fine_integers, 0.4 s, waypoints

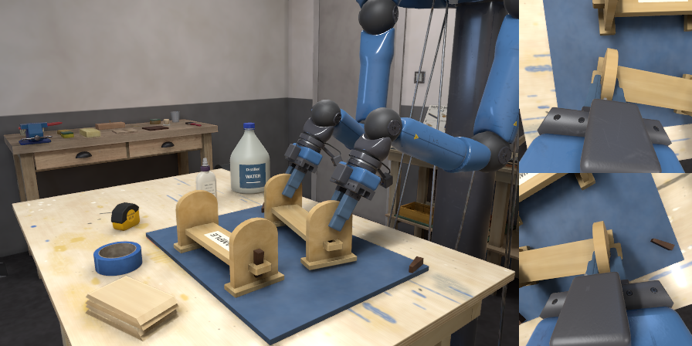R 511 -132 107, 48 -13 -86, -26 -97 0, 18. L 574 100 105, 50 -11 -86, -25 -97 -1, 18. Base. Camera 1161 676 412, -56 -80 -24, -82 58 -2
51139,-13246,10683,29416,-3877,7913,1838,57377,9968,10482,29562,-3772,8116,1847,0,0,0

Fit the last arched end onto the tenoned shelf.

51188,-12967,10791,29530,-3960,8039,0,57237,9678,10542,29426,-3852,7924,0,-29,0,-1
